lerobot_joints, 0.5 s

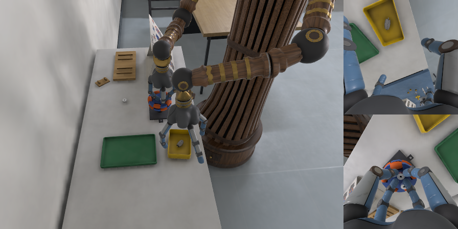R joints 25 24 -55 89 20 -103 72, 645 -97 132, 0 -1 -100, 76 -65 0, 24, tips 0 -22 178, 22 0 178, 0 22 178, -22 0 178. L joints 28 67 -97 70 61 -80 25, 791 178 184, 7 15 -99, -92 39 -1, 148, tips 0 84 179, 146 0 158, 0 -84 179, -146 0 157. Torso joints 581. Base. Camera 1259 535 991, -49 -45 -75, -69 72 2
{"right_j1.pos": 25.3, "right_j2.pos": 24.4, "right_j3.pos": -54.6, "right_j4.pos": 89.3, "right_j5.pos": 19.8, "right_j6.pos": -103.1, "right_j7.pos": 71.8, "right_grip.pos": 13, "right_thumb_x.pos": 0.0, "right_thumb_y.pos": -22.2, "right_thumb_z.pos": 178.1, "right_index_x.pos": 21.9, "right_index_y.pos": 0.1, "right_index_z.pos": 177.8, "right_middle_x.pos": 0.0, "right_middle_y.pos": 21.9, "right_middle_z.pos": 178.1, "right_ring_x.pos": -21.7, "right_ring_y.pos": -0.2, "right_ring_z.pos": 178.3, "left_j1.pos": 27.8, "left_j2.pos": 66.8, "left_j3.pos": -96.9, "left_j4.pos": 70.2, "left_j5.pos": 60.6, "left_j6.pos": -79.6, "left_j7.pos": 25.2, "left_grip.pos": 76, "left_thumb_x.pos": 0.0, "left_thumb_y.pos": 84.0, "left_thumb_z.pos": 179.2, "left_index_x.pos": 145.7, "left_index_y.pos": 0.0, "left_index_z.pos": 157.8, "left_middle_x.pos": 0.1, "left_middle_y.pos": -83.7, "left_middle_z.pos": 178.6, "left_ring_x.pos": -146.1, "left_ring_y.pos": 0.0, "left_ring_z.pos": 157.5, "t1.pos": 580.9, "forward.pos": 0.0, "left.pos": 0.0, "turn_left.pos": 0.0}

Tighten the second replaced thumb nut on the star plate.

{"right_j1.pos": 32.5, "right_j2.pos": 30.6, "right_j3.pos": -68.5, "right_j4.pos": 89.2, "right_j5.pos": 28.6, "right_j6.pos": -99.9, "right_j7.pos": 18.1, "right_grip.pos": 13, "right_thumb_x.pos": 0.0, "right_thumb_y.pos": -23.0, "right_thumb_z.pos": 179.0, "right_index_x.pos": 22.3, "right_index_y.pos": 0.1, "right_index_z.pos": 178.1, "right_middle_x.pos": 0.0, "right_middle_y.pos": 23.1, "right_middle_z.pos": 178.6, "right_ring_x.pos": -22.9, "right_ring_y.pos": 0.2, "right_ring_z.pos": 178.7, "left_j1.pos": 27.7, "left_j2.pos": 66.8, "left_j3.pos": -96.9, "left_j4.pos": 70.1, "left_j5.pos": 60.6, "left_j6.pos": -79.6, "left_j7.pos": 25.2, "left_grip.pos": 76, "left_thumb_x.pos": 0.0, "left_thumb_y.pos": 84.1, "left_thumb_z.pos": 179.2, "left_index_x.pos": 146.3, "left_index_y.pos": 0.0, "left_index_z.pos": 157.7, "left_middle_x.pos": 0.1, "left_middle_y.pos": -83.3, "left_middle_z.pos": 178.6, "left_ring_x.pos": -145.9, "left_ring_y.pos": 0.0, "left_ring_z.pos": 158.2, "t1.pos": 581.3, "forward.pos": 0.1, "left.pos": 0.0, "turn_left.pos": 0.0}
